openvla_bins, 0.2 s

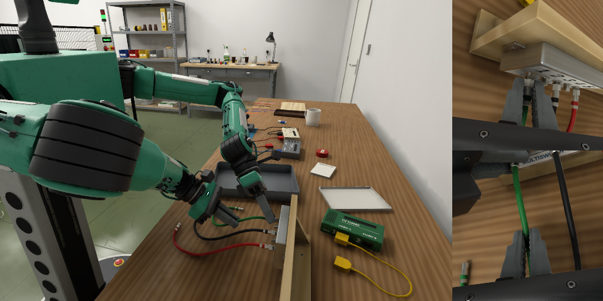R 22 191 689, 78 60 14, -26 52 -81, 6. L 115 174 652, 41 86 -29, -25 -20 -95, 11. Base. Camera 511, 0 -91 -41

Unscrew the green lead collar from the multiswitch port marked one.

128 128 128 128 128 128 8 128 128 128 60 120 145 15 128 128 128
